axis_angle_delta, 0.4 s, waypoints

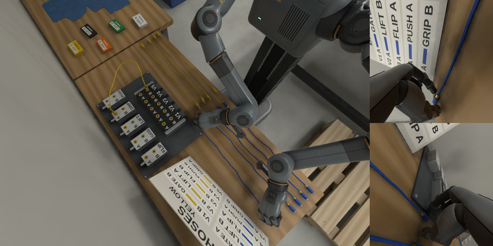R 530 46 25, -3 -59 -81, 94 -29 18, 15, tips 17 28 124, 26 74 126, 6 43 75, -13 40 67. L 571 521 18, 7 74 -67, -97 -10 -20, 11, tips 16 -27 123, 25 -65 125, 6 -44 75, -13 -40 67. Base. Camera 729 240 754, -18 -29 -94, -78 62 -5

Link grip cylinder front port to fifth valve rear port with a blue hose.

right position: -0.6 -0.2 -0.9; rotation: 0.08 0.99 -0.06 1.7; gripper: 0.8; index: -0.1 -1.2 -0.2; middle: 0.0 0.0 0.0; ring: 0.0 0.0 0.0
left position: 0.0 0.0 -0.2; rotation: -0.35 0.87 -0.35 0.1; gripper: 1.1; thumb: 0.1 0.0 0.0; index: 0.0 0.0 0.0; middle: 0.0 0.0 0.0; ring: 0.0 0.0 0.0
